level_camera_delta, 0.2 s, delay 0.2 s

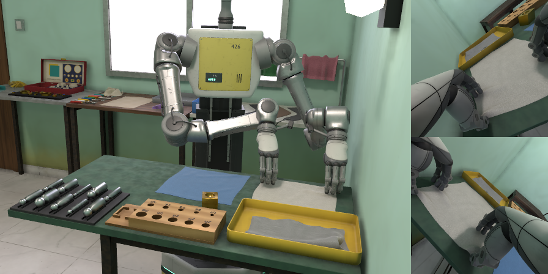R 231 500 1267, 0 100 -2, -9 -2 -100, 54, tips 13 16 134, 25 86 136, 7 86 135, -11 86 131. L 414 501 1202, 0 100 -2, 21 2 98, 53, tips 13 -16 134, 25 -86 135, 6 -85 136, -11 -86 131. Base. Camera 1303, 1 28 96, 100 -2 0

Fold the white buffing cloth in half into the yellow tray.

R500507502499500500499t500500500i500500499m500500500r500500500 L499507501499500501499t500500500i500500500m500500500r500500500 B500500500
